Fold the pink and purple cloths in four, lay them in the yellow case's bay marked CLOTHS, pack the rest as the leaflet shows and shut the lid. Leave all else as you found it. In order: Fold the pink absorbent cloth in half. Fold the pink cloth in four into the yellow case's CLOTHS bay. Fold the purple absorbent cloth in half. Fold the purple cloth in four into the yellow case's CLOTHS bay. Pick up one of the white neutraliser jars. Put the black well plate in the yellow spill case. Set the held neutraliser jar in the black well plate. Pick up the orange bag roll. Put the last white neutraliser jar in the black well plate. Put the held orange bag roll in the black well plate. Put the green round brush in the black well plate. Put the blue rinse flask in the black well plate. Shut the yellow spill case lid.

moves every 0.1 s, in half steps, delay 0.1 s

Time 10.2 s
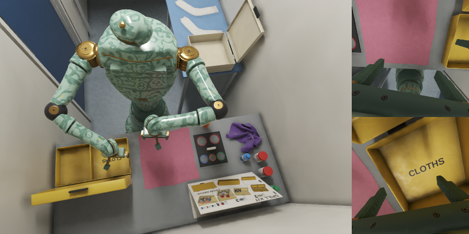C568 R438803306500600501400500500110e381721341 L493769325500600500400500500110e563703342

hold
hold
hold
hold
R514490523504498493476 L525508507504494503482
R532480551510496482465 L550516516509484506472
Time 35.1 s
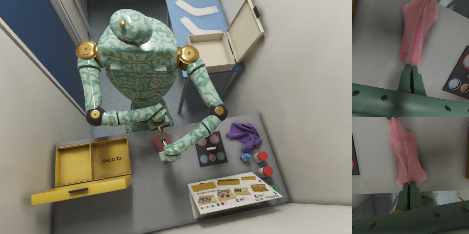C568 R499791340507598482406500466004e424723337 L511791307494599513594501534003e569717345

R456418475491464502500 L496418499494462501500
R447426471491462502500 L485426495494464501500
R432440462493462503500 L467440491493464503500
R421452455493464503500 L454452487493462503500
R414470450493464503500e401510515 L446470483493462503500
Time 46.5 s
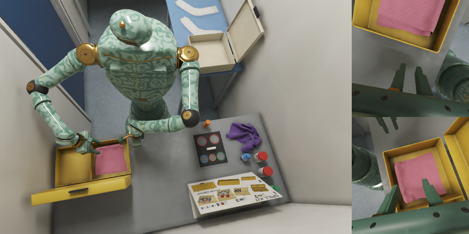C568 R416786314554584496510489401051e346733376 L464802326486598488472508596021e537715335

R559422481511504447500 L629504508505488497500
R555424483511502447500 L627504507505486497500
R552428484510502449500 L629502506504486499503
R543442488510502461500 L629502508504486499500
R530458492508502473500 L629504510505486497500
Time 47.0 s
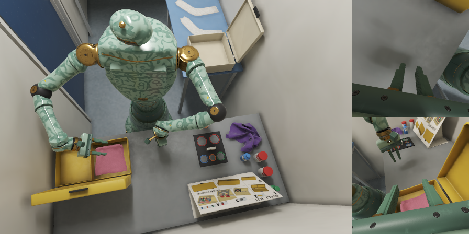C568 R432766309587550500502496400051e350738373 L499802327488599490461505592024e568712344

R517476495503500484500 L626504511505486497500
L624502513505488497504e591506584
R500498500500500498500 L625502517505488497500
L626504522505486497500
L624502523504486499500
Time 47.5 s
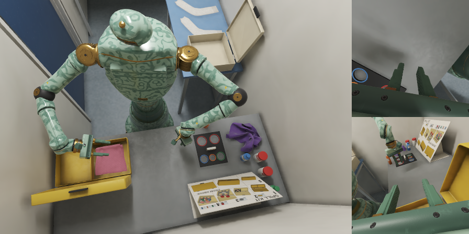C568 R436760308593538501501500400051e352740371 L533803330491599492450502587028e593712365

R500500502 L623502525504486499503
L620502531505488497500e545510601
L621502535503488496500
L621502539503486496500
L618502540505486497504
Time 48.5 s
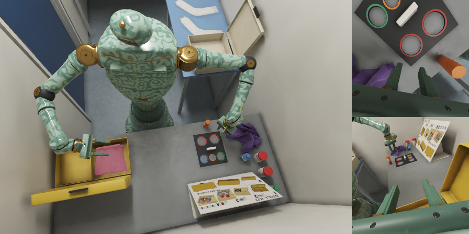C568 R436760308593538501501500400051e352740371 L599804349495600497430499572035e610713413

L618502544503488496500
L618500544503486496500
L616500544503486496500e498506510
Re498494500 L606502542503488496500
L593502535503490496500
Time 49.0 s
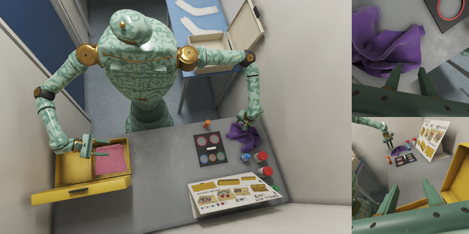C568 R436760308593538501501500400051e352740371 L631805361498600499422499562035e610713420

L572500527503492496500
L551500519500494498500
L531498510500496498500
L517500508
L507500504
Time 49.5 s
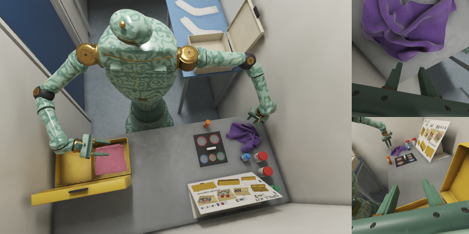C568 R436760308593538501501500400051e352739371 L649805368499600500418499557035e610713416

hold
hold
L498512498
L499526494498500498500
L500542492499500496500
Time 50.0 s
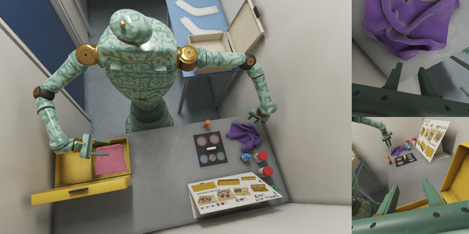C568 R436760308593538501501500400051e352739371 L650806368500600500417499556035e610713415

L500552490497500495500
L500552492497500495500
L501544496
L500532500498500498500
L500522500498500498500
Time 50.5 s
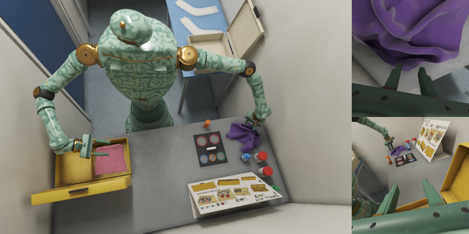C568 R436760308593538501501500400051e352739371 L650818366503600499417503556035e609716405

L500514500
L500510500498500500497
L500504500500500500508
L500500500
hold
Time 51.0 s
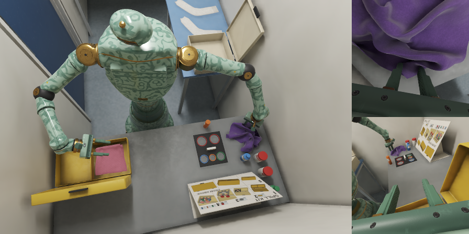C568 R436760308593538501501500400051e352739371 L650823365504600498417504556033e609718402

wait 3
L500500500
L500502500
L500504500
L500504502
L500504502
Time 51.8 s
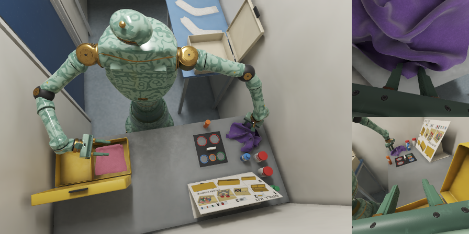C568 R436760308593538501501500400051e352739371 L650824365504600498417504556033e609718402

L500504500
hold
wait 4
L500502500
L500504500
L500504500
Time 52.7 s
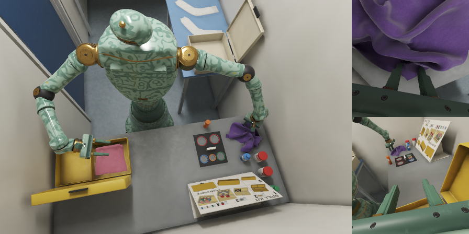C568 R436760308593538501501500400051e352739371 L650824365504600498417504556033e609719401

hold
hold
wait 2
L500504500498500500494
hold
L500504500500500500500
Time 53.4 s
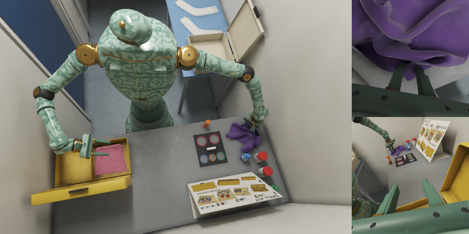C568 R436760308593538501501500400051e352739371 L650824365504600497417505556028e609719401

hold
L498504500500500500494
hold
hold
hold
L498504500500500500494
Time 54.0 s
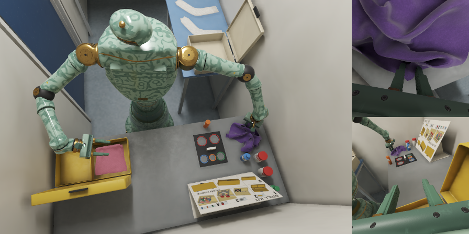C568 R436760308593538501501500400051e352739371 L650824365504600497417505556022e609719401

hold
L498504500
hold
L498504500500500500494
Le499504504
L498504500
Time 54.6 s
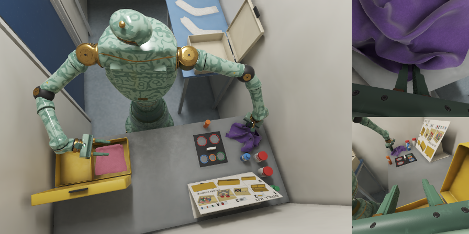C568 R436760308593538501501500400051e352739371 L649824365504600497417505556011e609719401

hold
hold
L498504500500500500496
hold
hold
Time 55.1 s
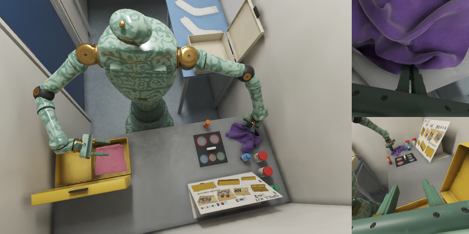C568 R436760308593538501501500400051e352739371 L649824365505600497417505556006e609719402

hold
L498504498
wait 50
L498498500
L498488500
L500468500500500502495
L500444500
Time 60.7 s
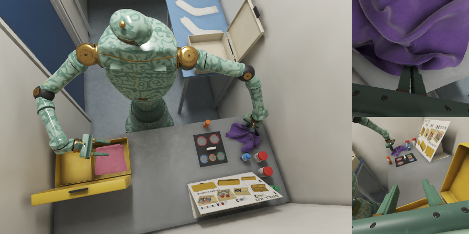C568 R436760308593538501501500400051e352739371 L649823364505600497417505556005e609718403

L500420500496504501500
L498402500489506502500
L496390497485510503500
L497386493481512502500
L496382491477514503500
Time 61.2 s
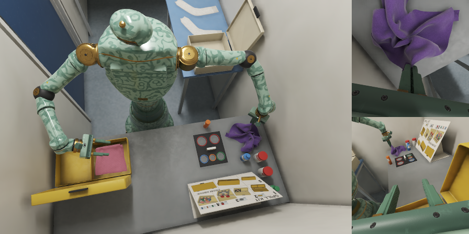C568 R436760308593538501501500400051e352739371 L649801364503600491420508559002e610711420

L494382489474514505500
L495384487473514505500
L493382484473514503500
L491382482473514503500
L490382478471512502500
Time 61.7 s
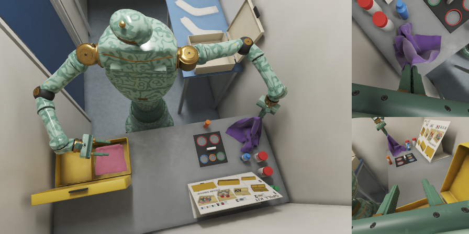C568 R436760308593538501501500400051e352739371 L648769361498595468428521566002e606706437

L487380475471512502500
L487382473471510502500
L484382470471510502500e500504502
L482384468471510502500
L474386466471508502500
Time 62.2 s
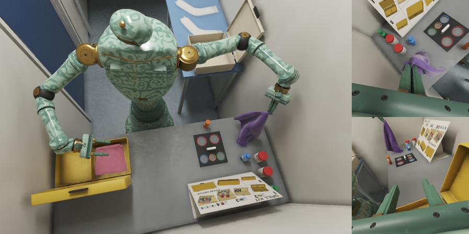C568 R436760308593538501501500400051e352739371 L644737355493583445434537565002e605705441

L466388465473508501500
L453394462475508501500
L441404461477508501500
L426418462481510502500
L411428466487512503500e505500485
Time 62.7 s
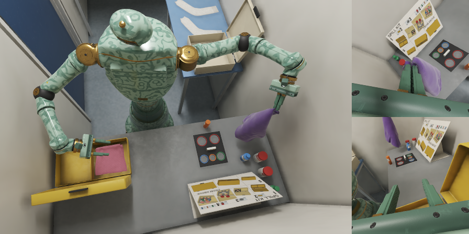C568 R436760308593538501501500400051e352739371 L634709345488569429438551560002e606704439

L398444469493514505500e506500481
L393458472497516505500
L389472473498518508500
L385480475498520508500
L384486478497520505500
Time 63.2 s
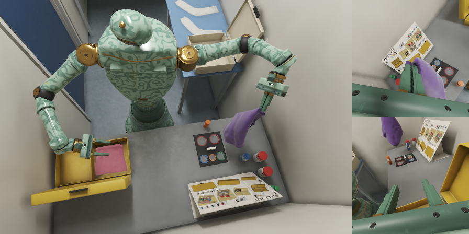C568 R436760308593538501501500400051e352739371 L610695338477564426443553563002e607703435

L382490478497520505500
L382492478497520505500
L382494478497520505500
L382494480497520505500
L382494480497520505500
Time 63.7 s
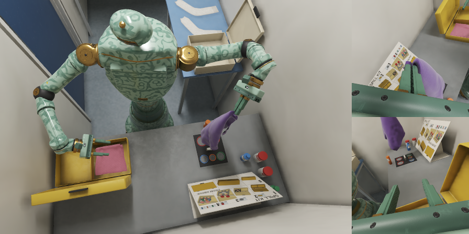C568 R436760308593538501501500400051e352739371 L575692331460560431454552572002e609702426

L382494478495520505500
L380494480495522505500
L382492480495522505500e493512405
L384492480493520505500e487508402
Re500498500 L384492480493518505500e479502402
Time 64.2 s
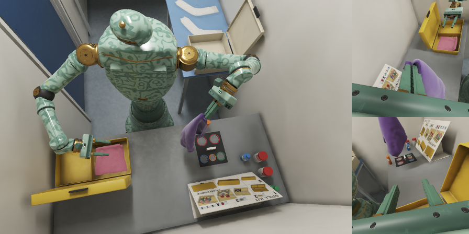C568 R436760308593538501501500400051e352739371 L543691326445556438466553578002e609705403

L386494481493520505500
L391492482491518504500
L401494484491516504500
L415494487493514503500
L429494490495512503500
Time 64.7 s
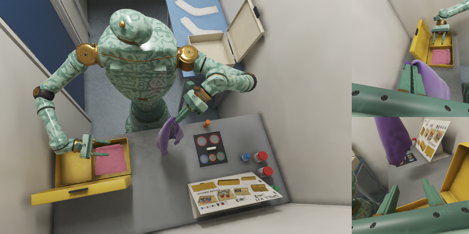C568 R436760308593538501501500400051e352739371 L516689321434551444476556579002e601705377

L439494490495510503500
L449496492494510501500
L458498494496508501500
L466498495496506501500
L472496496
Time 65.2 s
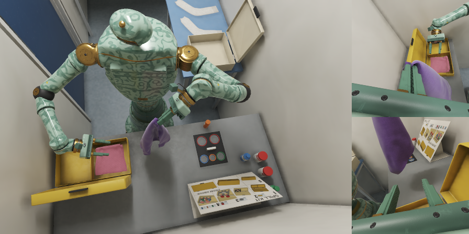C568 R436760308593538501501500400051e352739371 L497688318428547449484560579002e592705364

L476498497498504500500
L480498498498504502500
L488498500
L496498501
hold
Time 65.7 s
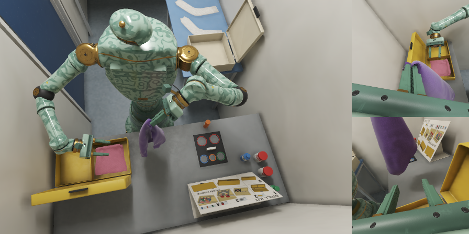C568 R436760308593538501501500400051e352739371 L491688317426545451486561578002e588705360

hold
hold
hold
hold
hold
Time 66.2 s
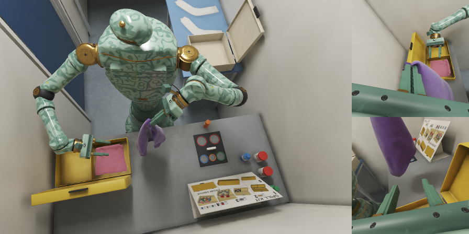C568 R436760308593538501501500400051e352739371 L491687317426545451485561578002e588705359

hold
hold
hold
hold
hold
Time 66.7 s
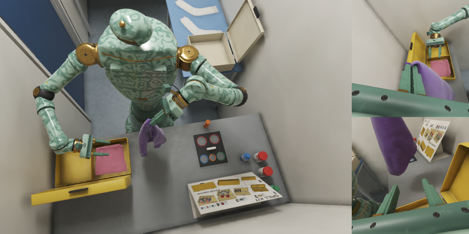C568 R436760308593538501501500400051e352739371 L491687317426545451485561578002e588705359

hold
hold
hold
hold
hold
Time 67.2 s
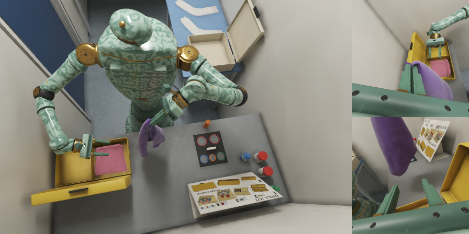C568 R436760308593538501501500400051e352739371 L491687317426545451485561578002e588705359

hold
hold
hold
hold
hold
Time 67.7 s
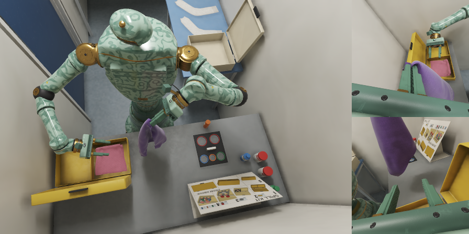C568 R436760308593538501501500400051e352739371 L491687317426545451485561578002e588705359

hold
hold
hold
hold
hold
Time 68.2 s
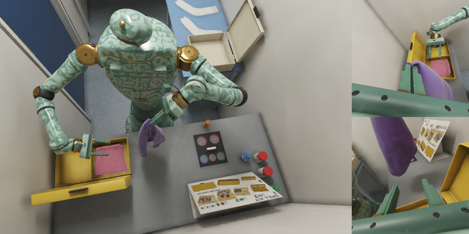C568 R436760308593538501501500400051e352739371 L491687317426545451485561578002e588705359

hold
hold
hold
hold
hold
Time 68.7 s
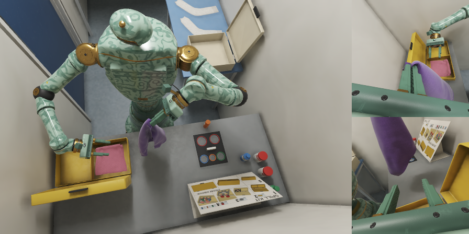C568 R436760308593538501501500400051e352739371 L491687317426545451485561578002e588705359

hold
hold
hold
hold
hold
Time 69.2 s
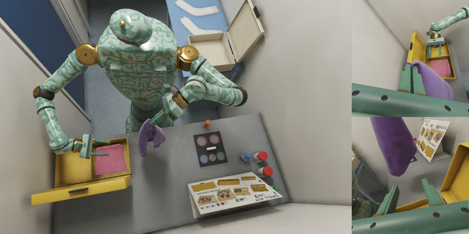C568 R436760308593538501501500400051e352739371 L491687317426545451485561578002e588705359

hold
hold
hold
hold
hold
